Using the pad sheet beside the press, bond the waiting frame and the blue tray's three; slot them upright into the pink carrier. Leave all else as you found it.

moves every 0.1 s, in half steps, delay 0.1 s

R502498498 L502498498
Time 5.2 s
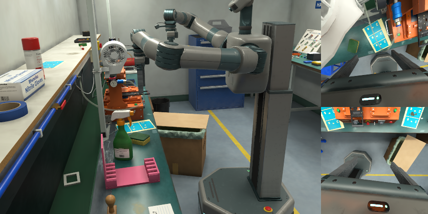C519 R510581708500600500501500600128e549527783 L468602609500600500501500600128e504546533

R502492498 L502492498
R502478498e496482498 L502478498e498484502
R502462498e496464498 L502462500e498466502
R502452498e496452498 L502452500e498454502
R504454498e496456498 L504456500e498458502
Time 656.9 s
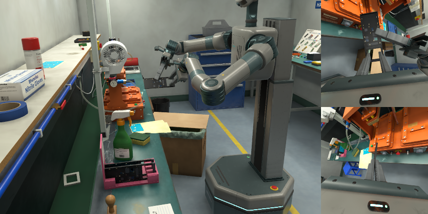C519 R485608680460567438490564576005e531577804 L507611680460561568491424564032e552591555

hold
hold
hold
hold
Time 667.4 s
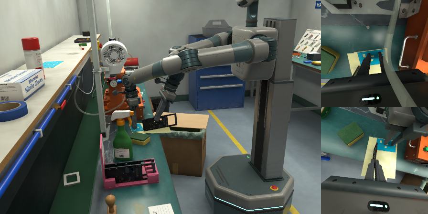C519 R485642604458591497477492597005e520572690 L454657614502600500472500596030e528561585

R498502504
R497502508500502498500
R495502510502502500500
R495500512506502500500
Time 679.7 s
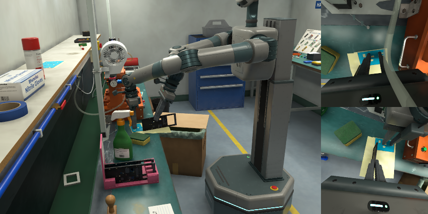C519 R484643605458591500477490597005e520571690 L454656614502600500472500596029e528561585

R518490499 L500484502500498494503
R516490501 L502482504
R510490501
hold
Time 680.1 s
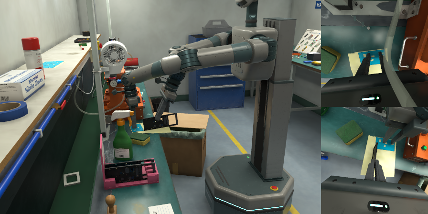C519 R487642605458591500478490597005e520571689 L454655614502600500472501596032e528560585

R504496502
L502492504500500496500
hold
hold
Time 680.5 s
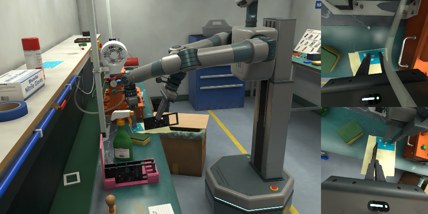C519 R487641605458591500478490597005e520571689 L454655614503600500472501596032e528560585

L502494506
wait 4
R500498506
hold
hold
hold
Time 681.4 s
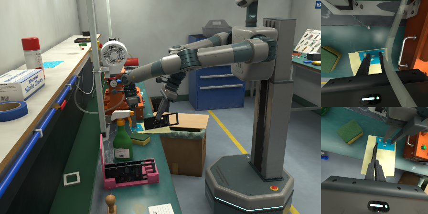C519 R487641605458591500478490597005e520571690 L454655614503600500472500596032e528560585

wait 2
R506498504 L504494506 B501500500
R510498505 L511494507 B504501500
R517498507 L515494509 B507502500
R519498509 L521496513 B509502500
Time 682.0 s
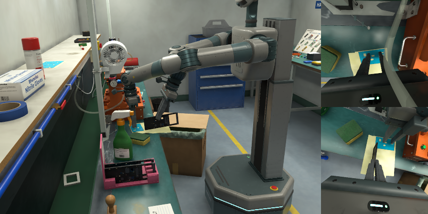C519 R487641605458591500478490597005e519571690 L454654614503600500472500596032e527560584

R525498510 L527496514 B511502500
R531498514 L533496514 B512503500
R535498516e495498510 L537496516 B513503500
R539498515 L539496517 B514503500
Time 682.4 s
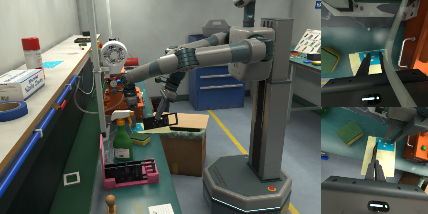C519 R486641605458591500478490597005e514571690 L453655614502600500472501596032e524558579

R539498515 L539494517e503490490 B515503500
R539498515 L539494517e503490492 B515503500
R537498516e498502504 L539496517e504490494 B514503500
R537498516 L537496518e502496496 B513503500
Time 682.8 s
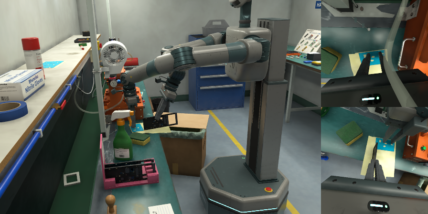C519 R486641605458591500478490597005e508571689 L453655614502600500472501596032e520556574

R533498514e498504502 L535496514e502496496 B511503500
R527498512e498506504 L529494512 B509502500
R521498511 L523494510 B507501500
R517496507 L517494511 B505501500
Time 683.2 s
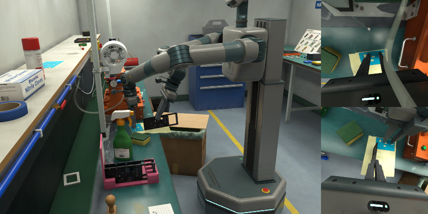C519 R486642605458591500478490597005e502571688 L453655614502600500472501596032e516553569

R510498505
hold
L504494504
hold
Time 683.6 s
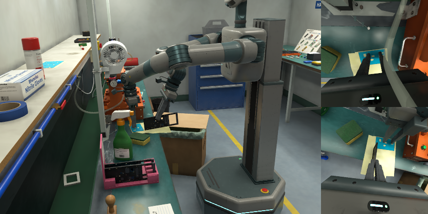C519 R487641605458591500478490597005e501571688 L454655614503600500472501596032e515553568

hold
hold
R498496500502500498500 L502502504500502504500
R494496500 L504504506500504506500
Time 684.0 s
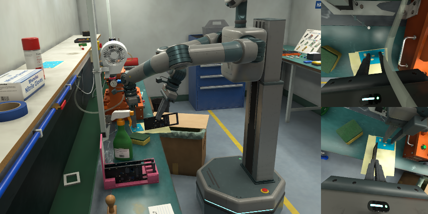C519 R487641605458591500478490597005e501571688 L454655614503600500472501596032e516553568

R492496499502500498500 L504506506
R490500501 L504508506
R492502501 L502508506
R494504502 L502510504
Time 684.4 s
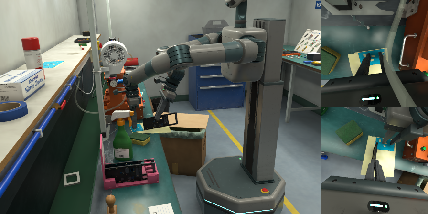C519 R486641605459591501478489597005e501571688 L454656614499600500474499596032e516553566

R498506502 L502510504
R498506502 L504512504500500498497
L504514504500500498496
R500502502
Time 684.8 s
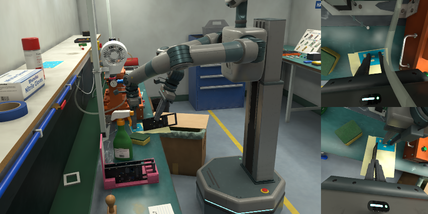C519 R485642605459591501477489597005e501572688 L454657614498600500474500596029e516554567

hold
hold
hold
hold
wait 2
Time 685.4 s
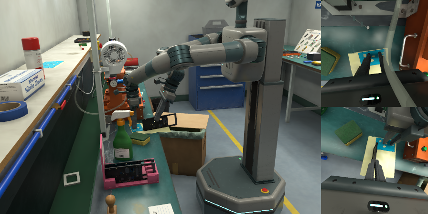C519 R485642605459591501478489597005e501572688 L454657614498600500474500597029e516554567

hold
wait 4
R500500502502500498500
hold
hold
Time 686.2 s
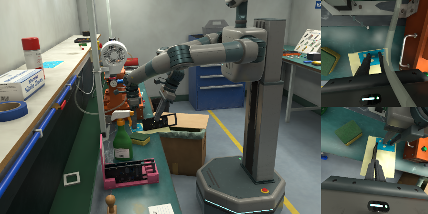C519 R485642605459591501477489597005e501572688 L454657614498600500474500597029e516554567

hold
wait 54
R498500502
R496502504500502498500
R494500506502502500500
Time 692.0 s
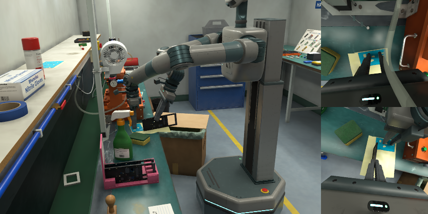C519 R485642605459591501477488597005e502572688 L454657614498600500474500596029e516554567

R495500510506502500500 L504514504500498496503
R495500512508502501500
R497500512510500501500
R497500512510500501500
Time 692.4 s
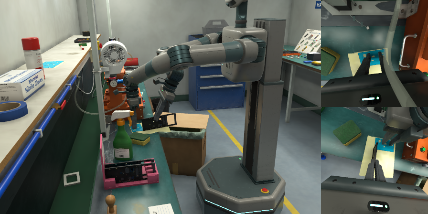C519 R484642605459591503478487597005e502572687 L454657614498600500473500596031e516554567

hold
R497496510
R495492508
R493490509
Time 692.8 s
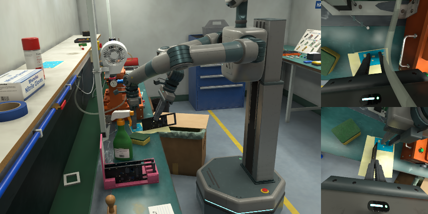C519 R484642606458591505476484596005e502571687 L454657614498600500473500596031e516554567

R492486503504504502500
R492488499
R492488497
R490490499
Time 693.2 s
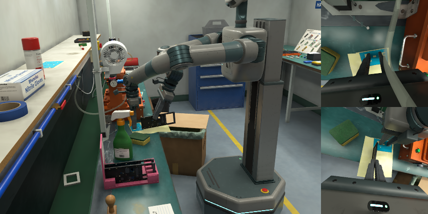C519 R483641607458591508478482596005e502570685 L454657614498600500473500596031e516554567

R490490501
R494492500
hold
hold
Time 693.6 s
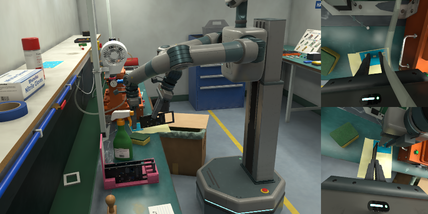C519 R482639606458590508479481596005e502569685 L454657614498600500473500596031e516554567

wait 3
R498500502
R498500500
hold
hold
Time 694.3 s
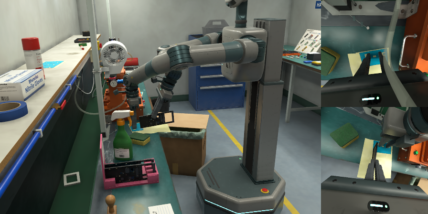C519 R481639606458590508479481596005e502569685 L454657614498600500473500596031e516554567

hold
R500500502
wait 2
R502498502498496500500 L504506502
R506498502496496498500 L504498502
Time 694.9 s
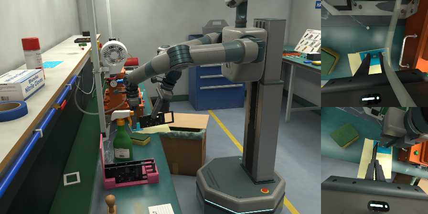C519 R481639606458590508479481596005e502569685 L454657614498600500473500596031e516554567

R510500501494496498500 L504492502
R512502501492498499500 L504486504
R516504501490500499500 L501484510502498498497
R514506503490500499500 L499486518
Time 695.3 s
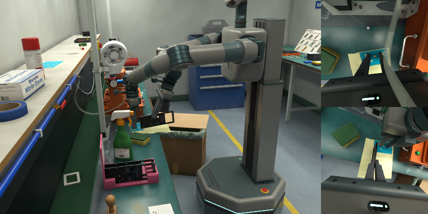C519 R482640606459591505477484596005e501570687 L454656614499600499473500596032e516553567

R512506505 L497492522
R508506505 L498496524
R506506504 L499500518
R504506502 L501504514498500498500
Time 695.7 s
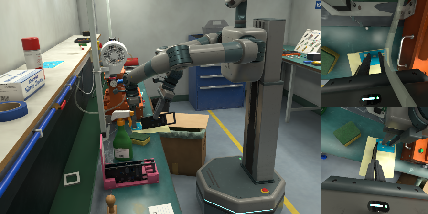C519 R484641606459591501476488596005e500571690 L453656616499600501472499596029e516553567

R502506502 L501508510498500498503
R502506502 L501510508
L500512506e493510517
R500504502 L502514504e491512517
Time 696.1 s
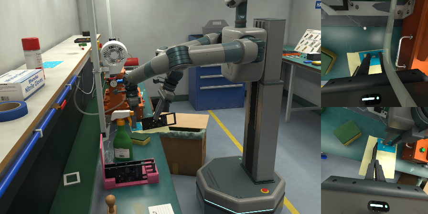C519 R484642606459591501477488597005e501572690 L453656617499600501473499596032e515554568

R498504504 L502516504e491512517
R497502508502500500500
R497502512504500500500 L502516506498500498497
R497500514508500499500
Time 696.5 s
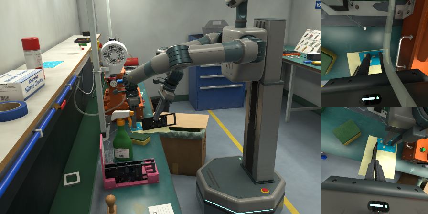C519 R484643607459591501476488596005e501573690 L453657617499600501472499596032e515554569

R495500516510500501500
R495498516510500501500
R495494514 L502514506
R497490510506500500500e500484496
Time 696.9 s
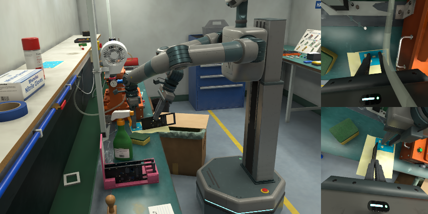C519 R484643608458591504476484596005e501572689 L453657617499600500472500596030e515554569

R495488508
R494488506
hold
hold
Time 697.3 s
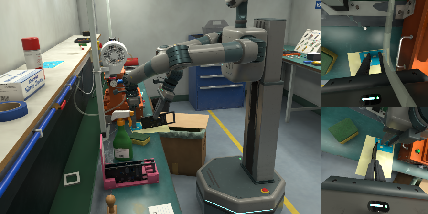C519 R483641609459591505475483595005e500570689 L453657617499600500472500596030e515554569

hold
hold
hold
R500496496500512500500
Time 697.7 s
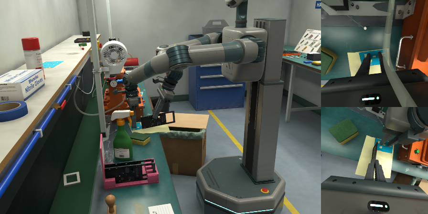C519 R483641609458591505475483595005e500570689 L453657617499600500472500596030e515554569

R501496488498518500500
R501496484496518500500 L502506504
R499496484494512498500 L502498502
R495496488490506499500 L502490502
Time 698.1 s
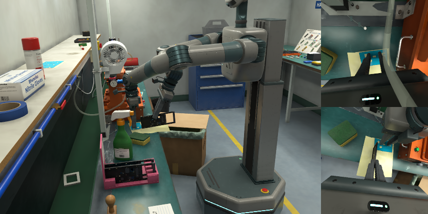C519 R483641608459591508482483597005e502570687 L453657616499600500472500596030e515554569

R494496494490502499500 L502484500498500498507
R494498498 L507482489496504498500
R496498500 L512482477494508496500
R496498500 L516484465490508495500
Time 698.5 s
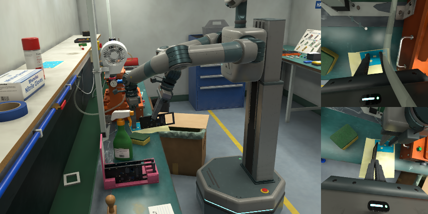C519 R482641606460591505484488598005e501571687 L453656616499600500473500596036e516553568

R494498500 L517488457488506495500e504488496
R494500500 L513494461
R496502502498500500500 L512500469492500497500
R496502502 L507506482
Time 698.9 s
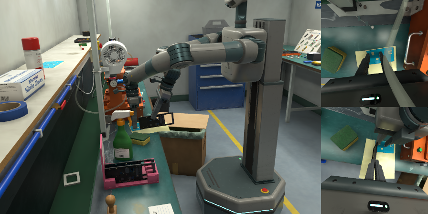C519 R481641606460591504484488598005e501571687 L455654609500600495477505597036e517551566

R496502502 L505512490
R496502502 L504514496
R498502502 L504516500
L504512502
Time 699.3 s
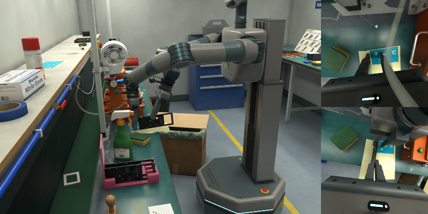C519 R480641606460591504484489598005e501571688 L456656606500600492477508597036e517551565

hold
hold
L504510502
hold
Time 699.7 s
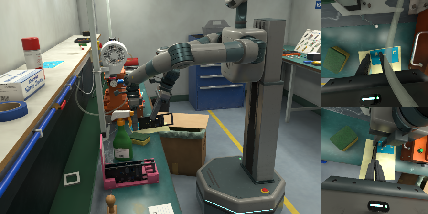C519 R480641606460591504484489598005e501572688 L456656606500600493477507597036e517552565

hold
hold
hold
hold
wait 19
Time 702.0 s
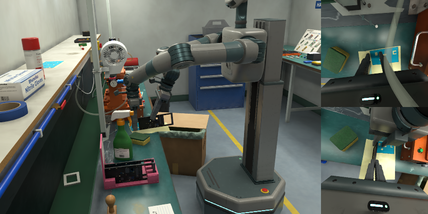C519 R480641606460591504484489598005e501572688 L456656606500600493477507597036e517552565

hold
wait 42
R498504504500498500500
R496508504
R496508506
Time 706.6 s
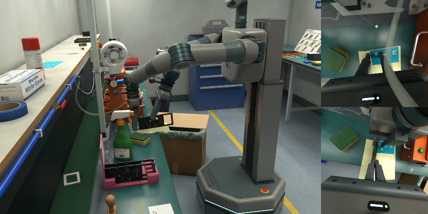C519 R480642606460591503483489598005e501572688 L456656606500600493477507597036e517552565

R497506508
R499502510
R499500510502500500500
R499496510504500500500
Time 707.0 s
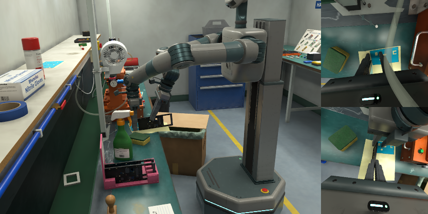C519 R479643607459591503483489598005e501572689 L456656606500600493477507597036e517552565

R499492508506500500500
R499488508506500500500
R498486506508500501500
R499486508
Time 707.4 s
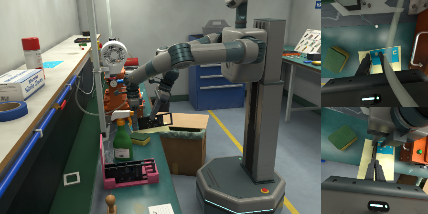C519 R479642607460591504482488598005e501572689 L456656606500600493477507597036e517552565

R499488508506502502500 L504510502500500496494
R499488508 L502510504
R499490508 L502510504500498496495
R499490510 L503510508
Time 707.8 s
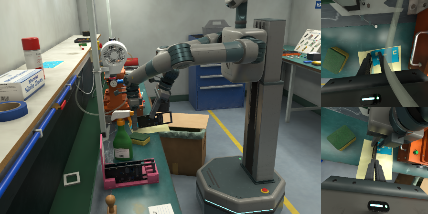C519 R479640608459591506482485597005e501570689 L456656607500600493477506597025e517552565

R499490510 L503510508500498496495
L503512510
R500492506 L503512508500500496495
L503514510
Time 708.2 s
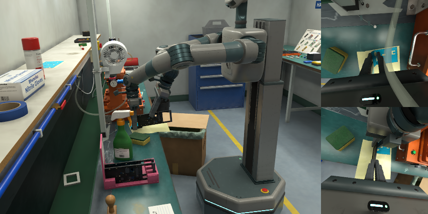C519 R478639609459591507482485597005e500570689 L455656608500600494477506597015e517552566

L503512510
L503506510504498498500
L503500510506498500485
L503496508510500499500
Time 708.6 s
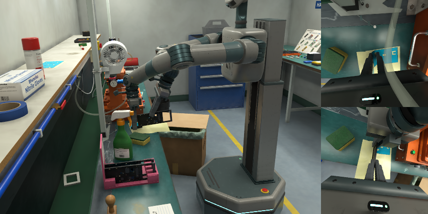C519 R479638610459591507482485597005e500569690 L455656608500600494476506597002e517553566

L504498506512500499500
L502496506
L504494506
hold
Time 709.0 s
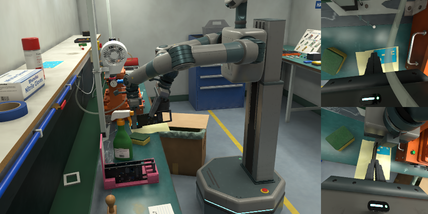C519 R478638610459591507482485597005e500569690 L455656608499600499477501597000e518553563

L502494504
hold
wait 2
R504502498498504500500e504498494 L502496504
R507506491496506500500
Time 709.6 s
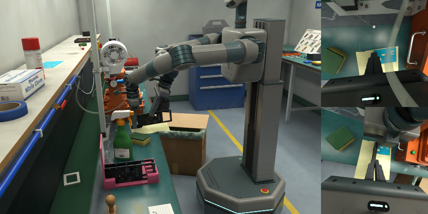C519 R478638610459591507482485597005e500569690 L455655608499600499477501597000e518553562

R509510489496506498500
R509514489494504498500
R506516496
R504516498
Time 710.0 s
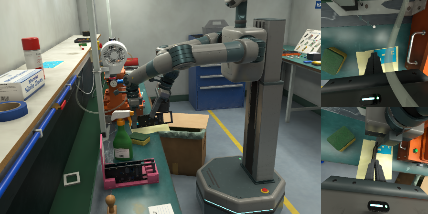C519 R479640608460591506485487598005e501570688 L455655608499600499477501597000e518552563

R502514502498500500500
R502510500 L502496506
R502506502 L501488510510500499500
L499480518518500503500
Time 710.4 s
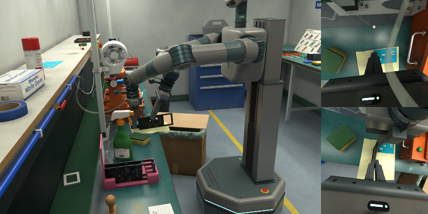C519 R480642607460591505485488598005e501572689 L455655608499600499477501597000e518552563

R502502502 L498472524526498504500
L498466528530498504500
L496462532532500504500
L496458532532500506500
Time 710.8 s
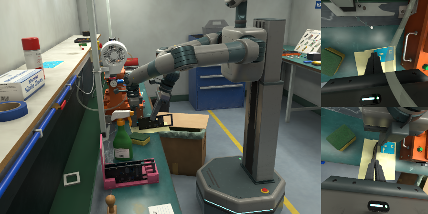C519 R480643607460591505485488598005e501572689 L455652611497599510477490597000e521553558

L496454532534500506500e524514464
L496452530534500506500e528510464
L496450528534500506500
L496450528532500506500
